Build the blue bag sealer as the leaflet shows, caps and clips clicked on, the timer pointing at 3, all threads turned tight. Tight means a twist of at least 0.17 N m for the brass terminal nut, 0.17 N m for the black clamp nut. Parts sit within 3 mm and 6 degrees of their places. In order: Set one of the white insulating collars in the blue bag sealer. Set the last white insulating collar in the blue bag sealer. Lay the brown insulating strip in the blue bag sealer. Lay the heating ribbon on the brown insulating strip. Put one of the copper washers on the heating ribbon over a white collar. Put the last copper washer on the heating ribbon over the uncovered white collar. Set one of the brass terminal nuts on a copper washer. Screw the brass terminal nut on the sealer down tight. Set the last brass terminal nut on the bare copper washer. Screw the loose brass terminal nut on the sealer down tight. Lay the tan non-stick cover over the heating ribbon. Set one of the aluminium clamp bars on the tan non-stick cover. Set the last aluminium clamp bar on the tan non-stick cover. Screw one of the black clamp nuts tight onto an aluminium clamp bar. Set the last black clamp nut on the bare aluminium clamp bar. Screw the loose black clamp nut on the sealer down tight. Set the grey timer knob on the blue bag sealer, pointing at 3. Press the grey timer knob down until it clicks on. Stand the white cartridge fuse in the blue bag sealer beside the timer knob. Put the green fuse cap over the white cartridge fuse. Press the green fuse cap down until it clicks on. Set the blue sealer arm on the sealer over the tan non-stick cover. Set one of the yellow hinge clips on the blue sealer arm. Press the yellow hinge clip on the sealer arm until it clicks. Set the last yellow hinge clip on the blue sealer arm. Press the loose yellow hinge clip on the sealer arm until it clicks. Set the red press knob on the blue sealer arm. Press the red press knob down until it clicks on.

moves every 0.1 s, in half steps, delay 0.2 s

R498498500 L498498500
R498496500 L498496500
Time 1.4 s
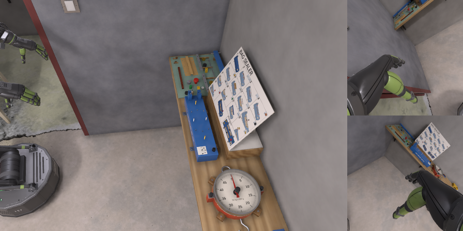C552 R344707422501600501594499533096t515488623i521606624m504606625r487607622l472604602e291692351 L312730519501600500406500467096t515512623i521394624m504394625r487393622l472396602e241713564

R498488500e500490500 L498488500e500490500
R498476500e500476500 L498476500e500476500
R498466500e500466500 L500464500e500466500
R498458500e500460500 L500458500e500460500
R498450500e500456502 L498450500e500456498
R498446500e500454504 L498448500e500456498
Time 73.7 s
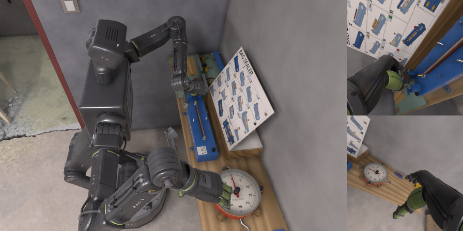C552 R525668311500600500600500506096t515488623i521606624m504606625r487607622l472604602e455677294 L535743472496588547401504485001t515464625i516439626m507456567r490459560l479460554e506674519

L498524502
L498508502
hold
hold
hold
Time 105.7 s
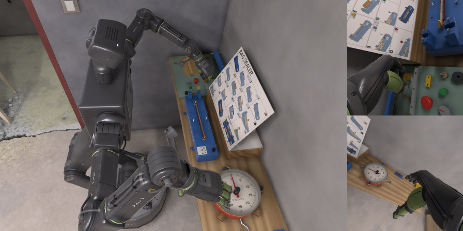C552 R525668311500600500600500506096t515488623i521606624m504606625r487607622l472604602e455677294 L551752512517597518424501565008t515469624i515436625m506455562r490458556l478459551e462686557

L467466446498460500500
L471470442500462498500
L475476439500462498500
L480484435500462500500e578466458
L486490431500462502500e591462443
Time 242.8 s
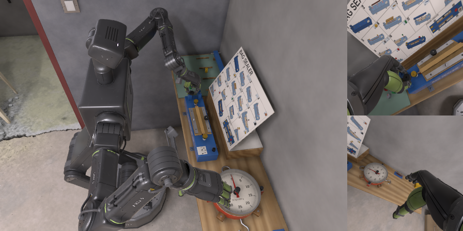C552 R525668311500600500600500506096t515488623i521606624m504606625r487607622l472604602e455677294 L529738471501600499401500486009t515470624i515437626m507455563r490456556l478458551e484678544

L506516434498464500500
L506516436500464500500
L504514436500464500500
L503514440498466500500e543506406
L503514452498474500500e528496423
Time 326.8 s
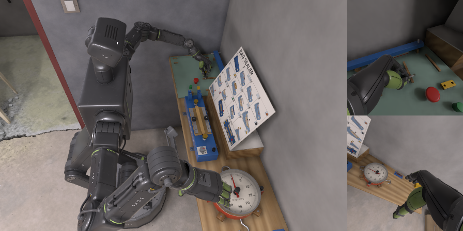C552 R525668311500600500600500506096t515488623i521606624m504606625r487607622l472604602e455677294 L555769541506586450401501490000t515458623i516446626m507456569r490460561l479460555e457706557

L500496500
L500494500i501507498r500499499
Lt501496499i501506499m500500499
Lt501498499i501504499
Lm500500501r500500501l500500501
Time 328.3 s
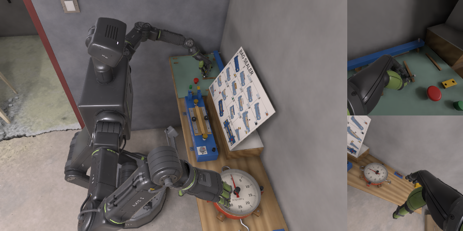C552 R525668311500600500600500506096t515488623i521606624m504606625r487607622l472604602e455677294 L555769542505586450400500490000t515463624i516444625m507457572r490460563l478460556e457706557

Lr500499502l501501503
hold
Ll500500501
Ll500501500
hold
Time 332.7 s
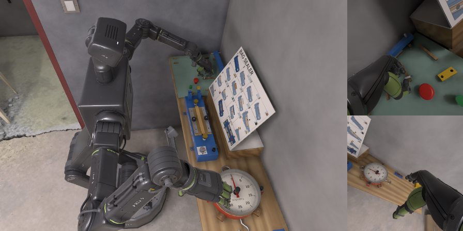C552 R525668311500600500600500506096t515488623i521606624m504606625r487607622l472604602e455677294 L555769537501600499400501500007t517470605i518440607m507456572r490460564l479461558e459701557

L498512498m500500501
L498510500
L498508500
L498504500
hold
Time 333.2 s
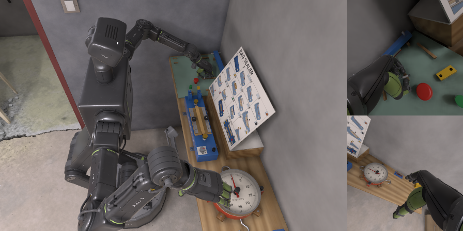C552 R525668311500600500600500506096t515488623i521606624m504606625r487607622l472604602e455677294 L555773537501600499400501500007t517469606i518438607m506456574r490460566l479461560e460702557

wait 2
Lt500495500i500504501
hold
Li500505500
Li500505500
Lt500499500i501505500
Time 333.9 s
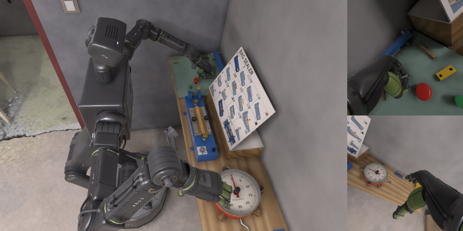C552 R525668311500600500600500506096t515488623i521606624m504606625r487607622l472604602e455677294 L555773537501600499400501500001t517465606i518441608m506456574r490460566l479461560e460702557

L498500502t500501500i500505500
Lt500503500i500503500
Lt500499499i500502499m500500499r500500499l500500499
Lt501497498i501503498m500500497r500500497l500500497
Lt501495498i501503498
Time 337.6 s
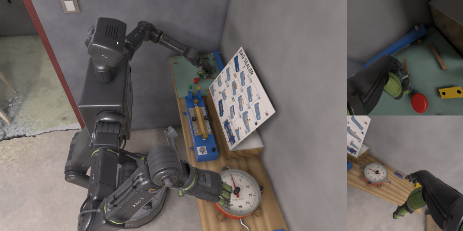C552 R525668311500600500600500506096t515488623i521606624m504606625r487607622l472604602e455677294 L555773538501600499406501467008t518469606i518437607m507455567r490459560l478459554e462704556

Lt500497499i500505499m500500499r500500502l501500502
Lm500500497r500499498l501499498
Lt500501501i500500501m500500501r500500502l500500501
L498496502t500502501r500500502l500500502
L498484502m500500502r500500502l500500502
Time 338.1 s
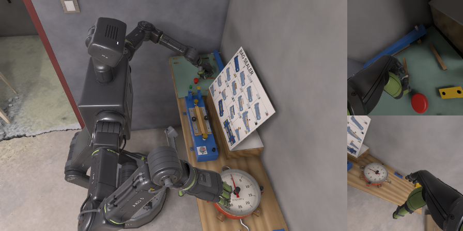C552 R525668311500600500600500506096t515488623i521606624m504606625r487607622l472604602e455677294 L556773538501600499406501467004t518467605i518439607m507457571r490459563l479460557e462704556

L498470500m500500501r500500501l500500501
L500450500500508500500
L500436500500516500500
L498446500500518500500
L498468500500514500500
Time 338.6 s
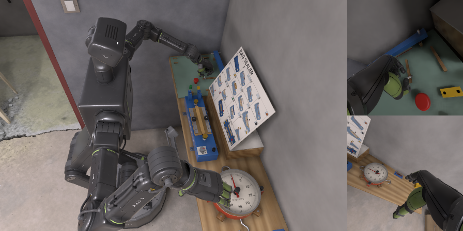C552 R525668311500600500600500506096t515488623i521606624m504606625r487607622l472604602e455677294 L556767538501600499405501469006t518469606i518437608m507457574r490460565l478461559e461702557

L498496500500508500500
L498514502
L498514502
hold
hold
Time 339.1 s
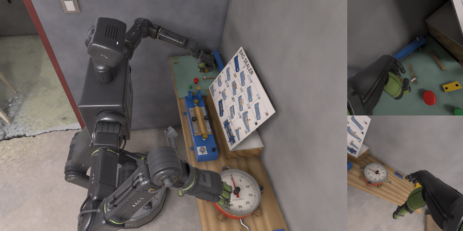C552 R525668311500600500600500506096t515488623i521606624m504606625r487607622l472604602e455677294 L555762538501600499402501480006t518469606i518437608m507457574r490460566l478461560e459700557

hold
Lt500501501i500499502
Lt500506509i498490511
Lt501522517i497474517
Lt500534516i497465513
Lt499532509i500472505
Lt498523500
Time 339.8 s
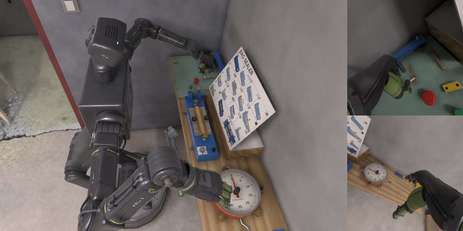C552 R525668311500600500600500506096t515488623i521606624m504606625r487607622l472604602e455677294 L555762538501600499402501480020t518476616i516426620m507457574r490460566l478461560e459700557

Lt498511498i501493498
hold
Lt499502499
L498500500498500500500t499488501i500510501
L498500502494500498500t499484501i499512500
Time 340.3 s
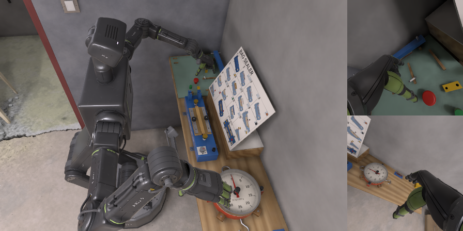C552 R525668311500600500600500506096t515488623i521606624m504606625r487607622l472604602e455677294 L555762538501600499402501480069t516511623i516398625m507457574r490460566l478461560e459700557

L498500504488500497500t499485501
L496502508480500497500t500488500i500509499
L493506510474500495500t500487500i500512500
L493506510470500492500t500487500i500513500
L493506510468500492500t500489500i500513500
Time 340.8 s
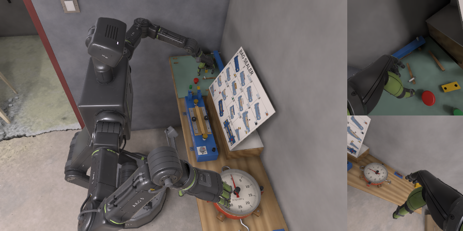C552 R525668311500600500600500506096t515488623i521606624m504606625r487607622l472604602e455677294 L555763538502599490402500480045t515494625i515411625m507457574r490460566l478461560e457700558

L495506510468500492500t500491500i500512500
L495508510470500492500t500492500i500512500
L496506508472500494500t500491500i500510500
L496504508476500495500t500491500i500505500
L496502504482500495500t500496500i500503500
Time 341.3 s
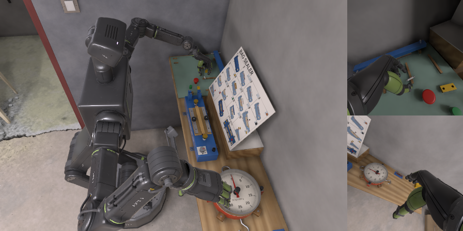C552 R525668311500600500600500506096t515488623i521606624m504606625r487607622l472604602e455677294 L554765540509592463402501480019t515478625i515431625m507457574r490460566l478461560e453701559

L496500502490500497500t500500499i500501500e502500500
L498498500t500496499i501506499m500500499r500500499l501500499
Lt500498500i500501500m499500500r500500501l501500500
Lt500496499i500503499r500500499
Lt500500501i500498500m500500501r500500501
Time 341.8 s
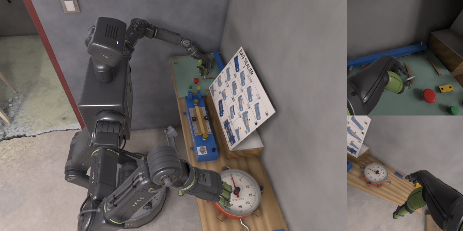C552 R525668311500600500600500506096t515488623i521606624m504606625r487607622l472604602e455677294 L554765541512586451402501479008t515471624i515438625m507457574r490460566l479461559e453702559

hold
Lt500501501
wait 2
L500504500e500512500
L500510500
L498514500
L500508502
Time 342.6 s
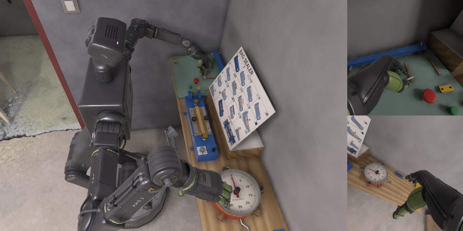C552 R525668311500600500600500506096t515488623i521606624m504606625r487607622l472604602e455677294 L554766541512586451402501480006t515469625i516438625m507457574r490460566l479461560e453702559

L498510500
L498508500
hold
hold
hold
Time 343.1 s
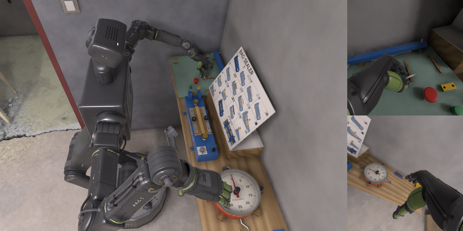C552 R525668311500600500600500506096t515488623i521606624m504606625r487607622l472604602e455677294 L554769541511586451402501480006t515469625i516438625m507457574r490460566l479461560e453704558

Lt500493500i500503501
hold
Lt500493499i500504500
Lt500494500i501506500
Lt500495500i501506500
Lt500498500i500503500
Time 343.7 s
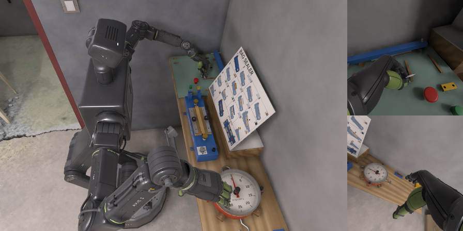C552 R525668311500600500600500506096t515488623i521606624m504606625r487607622l472604602e455677294 L554770541511586451402501480000t515462625i516441626m507457574r490460566l479461560e453704558

Lt500496498i500505498m500500499r500500499l500500499
Lt501494497i501506497m500500497r500500497l500500497
Lt501491497i501508497
Lm500500497r500500497
Lm500500497r500500497l500500498
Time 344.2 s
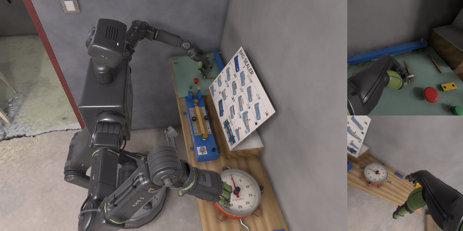C552 R525668311500600500600500506096t515488623i521606624m504606625r487607622l472604602e455677294 L554770541511586451402501480000t515461624i516444626m507457572r490460564l479461558e453704558

Li501508498m500500497l500499498
hold
L500492498m500500497r500499498l500499498
L500482498
L498474500502500500500
L496468500508502502500
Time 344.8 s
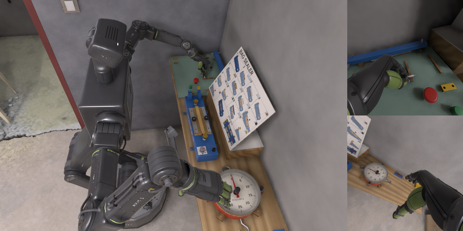C552 R525668311500600500600500506096t515488623i521606624m504606625r487607622l472604602e455677294 L554769541511586451402501480000t515460625i516444626m507456568r490459560l478460554e453704558

L494470500516506503500
L490478499526510503500
L490486499532512504500
L490492499534512504500
L490494499536512502500
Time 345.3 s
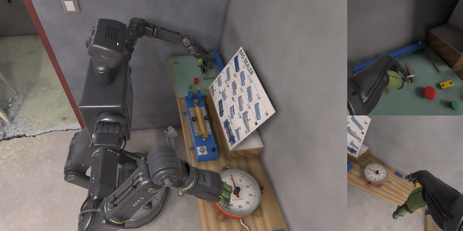C552 R525668311500600500600500506096t515488623i521606624m504606625r487607622l472604602e455677294 L553762541507593464401502485000t515460625i516444626m507456567r490459559l478460554e452701559

L488494499536512502500
L488494501534512502500
L488494501534512500500
L488494499536514498500
L488496499536514498500
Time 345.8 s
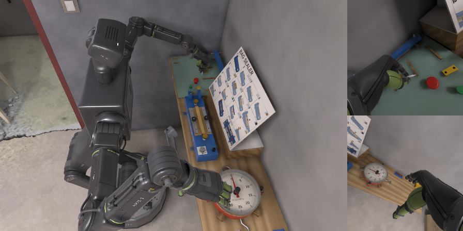C552 R525668311500600500600500506096t515488623i521606624m504606625r487607622l472604602e455677294 L550762542503600495400503497000t515460625i516444626m507456567r490459559l478460554e451699559

L486498499534512498500
L486498499534512498500
L488498499534512496500
L486498499534512494500
L486498499534512494500
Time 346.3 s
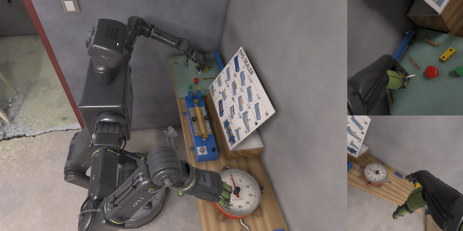C552 R525668311500600500600500506096t515488623i521606624m504606625r487607622l472604602e455677294 L547761544507596528401504510000t515460625i516444626m507456567r490459559l478460554e450699559

L486498499534512494500
L486500499534512492500
L486500501534512492500
L486500501534512492500
L486500501535512490500
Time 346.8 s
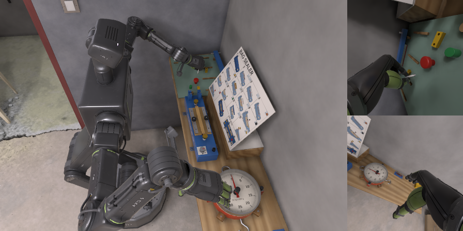C552 R525668311500600500600500506096t515488623i521606624m504606625r487607622l472604602e455677294 L544760544518581556403506523000t515460625i516444626m507456567r490459559l478460554e448700560

L486500503533512488500
L486500503533512488500
L488502501531512490500
L490508501525510491500
L492514502514506493500
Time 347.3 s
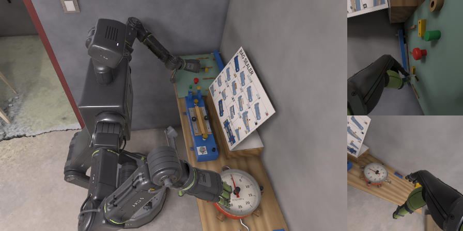C552 R525668311500600500600500506096t515488623i521606624m504606625r487607622l472604602e455677294 L541760546532557576407506535000t515460625i516444626m507456567r490459559l478460554e447701560

L496522502506502496500
L498520502
hold
L500500500
hold
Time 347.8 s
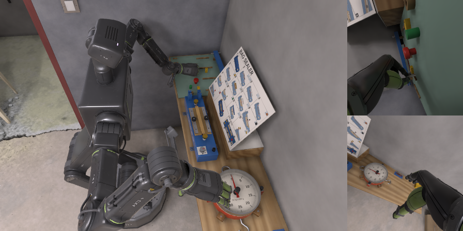C552 R525668311500600500600500506096t515488623i521606624m504606625r487607622l472604602e455677294 L539764546537548579408506539000t515460625i516444626m507456567r490459559l478460554e447703559

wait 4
L500500502
hold
hold
hold
L500502500
L500506500
L498508500
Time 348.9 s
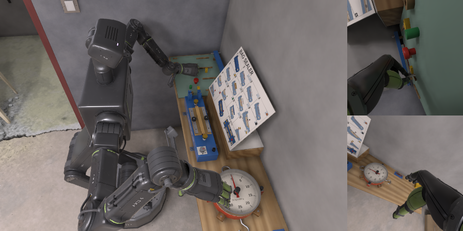C552 R525668311500600500600500506096t515488623i521606624m504606625r487607622l472604602e455677294 L540764546537548579408506539000t515460625i516444626m507456567r490459559l478460554e447704559

L498506500e508500498
L498506500e508494500
Lt502492498r500499499e504502498
L500502502
hold
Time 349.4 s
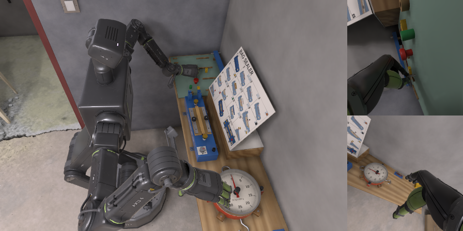C552 R525668311500600500600500506096t515488623i521606624m504606625r487607622l472604602e455677294 L540766546537548579408506539000t515460625i516444626m507456567r490459559l478460554e449704559

hold
hold
Lt501496499i501504499
Lt500501500i500501500
Lt500502500i500498500
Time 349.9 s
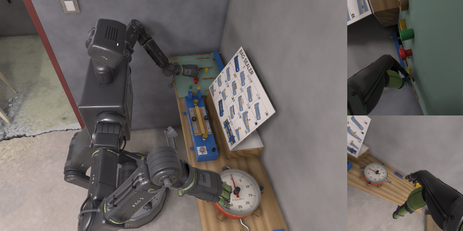C552 R525668311500600500600499506096t515488623i521606624m504606625r487607622l472604602e455677294 L540767546537548579408506539000t515460625i516444626m507456567r490458559l478460553e449704559

Lt500504500i499496500
Lt500507499i499493499m500500502r500500502l500500501
Li499495499m500501503r500502503l500500502
L498498500t500504500i500498500m500502504r500502504
Lt500501500m500501504r500502503l500500502
